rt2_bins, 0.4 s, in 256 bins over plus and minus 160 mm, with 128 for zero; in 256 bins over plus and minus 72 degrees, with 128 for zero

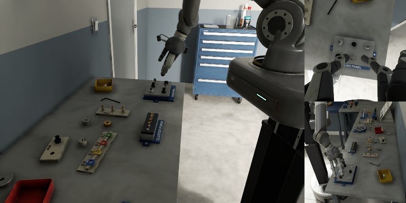R 213 -577 124, 37 -8 -93, -26 -96 -2, 34, tips 0 -30 176, 30 124 157, 0 28 178, -30 125 157. Camera 508 483 483, -19 -88 -44, -98 21 2

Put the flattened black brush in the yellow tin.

0 103 110 116 129 133 101 198 128 128 128 128 128 128 128 128 128 128 128 128
